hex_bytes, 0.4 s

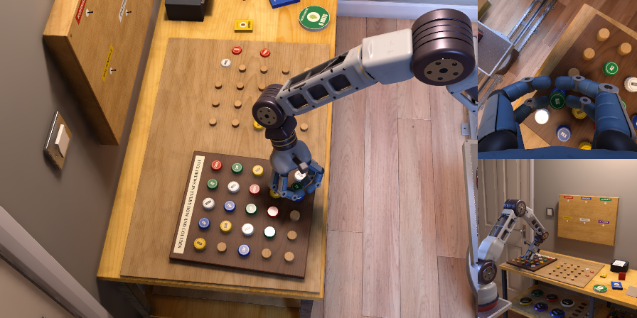R 73 1297 612, 25 87 -43, -88 1 -48, 5, tips 18 -16 127, 18 5 124, -18 20 131, -18 -20 131. Base. Camera 1370, -5 88 48, 100 6 0

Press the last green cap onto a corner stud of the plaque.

B58AE79E8800800800F63800800800800800800800800800800800800800800800
